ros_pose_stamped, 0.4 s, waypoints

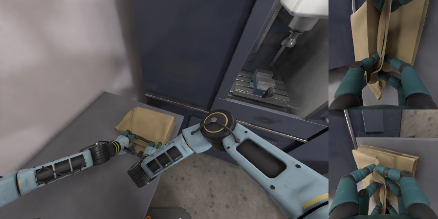R 415 46 268, 72 -18 -68, -62 30 -73, 0, tips 18 -21 129, 19 -7 122, -19 8 134, -19 -7 133. L 464 166 268, 63 -37 -68, -65 22 -73, 0, tips 19 3 131, 19 -12 134, -19 -21 129, -19 -5 122. Base. Head 0 49. Camera 132 2 898, 66 0 -75, 0 -100 0
right_pose: {position: {x: 0.4153, y: 0.0458, z: 0.2680}, orientation: {x: -0.511, y: 0.759, z: -0.299, w: 0.270}}
right_gripper: {position: 0.0000}
right_thumb: {thumb_x: 0.0182, thumb_y: -0.0214, thumb_z: 0.1287}
right_index: {index_x: 0.0186, index_y: -0.0067, index_z: 0.1219}
right_middle: {middle_x: -0.0186, middle_y: 0.0082, middle_z: 0.1337}
right_ring: {ring_x: -0.0186, ring_y: -0.0066, ring_z: 0.1331}
left_pose: {position: {x: 0.4641, y: 0.1663, z: 0.2684}, orientation: {x: -0.510, y: 0.761, z: -0.361, w: 0.174}}
left_gripper: {position: 0.0000}
left_thumb: {thumb_x: 0.0189, thumb_y: 0.0034, thumb_z: 0.1314}
left_index: {index_x: 0.0186, index_y: -0.0124, index_z: 0.1338}
left_middle: {middle_x: -0.0186, middle_y: -0.0211, middle_z: 0.1294}
left_ring: {ring_x: -0.0186, ring_y: -0.0046, ring_z: 0.1222}
base: {forward: 0.0000, left: 0.0000, turn_left: 0.000}
head: {pan: 0.000, tilt: 0.851}

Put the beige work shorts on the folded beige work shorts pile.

right_pose: {position: {x: 0.4112, y: 0.0469, z: 0.2678}, orientation: {x: -0.510, y: 0.760, z: -0.299, w: 0.270}}
right_thumb: {thumb_x: 0.0183, thumb_y: -0.0015, thumb_z: 0.1207}
right_index: {index_x: 0.0186, index_y: -0.0228, index_z: 0.1099}
right_middle: {middle_x: -0.0186, middle_y: -0.0361, middle_z: 0.0979}
right_ring: {ring_x: -0.0186, ring_y: 0.0364, ring_z: 0.0981}
left_pose: {position: {x: 0.4605, y: 0.1678, z: 0.2677}, orientation: {x: -0.510, y: 0.761, z: -0.360, w: 0.173}}
left_thumb: {thumb_x: 0.0187, thumb_y: -0.0247, thumb_z: 0.1124}
left_index: {index_x: 0.0186, index_y: 0.0345, index_z: 0.0982}
left_middle: {middle_x: -0.0186, middle_y: 0.0060, middle_z: 0.1163}
left_ring: {ring_x: -0.0186, ring_y: -0.0197, ring_z: 0.1106}
base: {forward: -0.0001, left: -0.0001, turn_left: 0.000}
